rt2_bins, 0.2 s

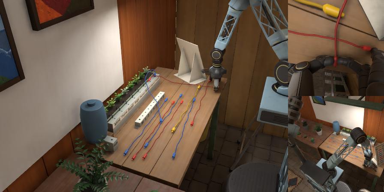R 487 -309 803, -1 -9 -100, 27 -96 9, 5, tips 0 -16 156, 30 109 169, 0 12 159, -30 105 171. Base. Camera 168 1403 1750, 40 -76 -51, -90 -44 -3

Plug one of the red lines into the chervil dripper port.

0 128 128 133 128 128 128 255 128 128 128 128 127 129 128 128 128 128 128 128 128 128 128
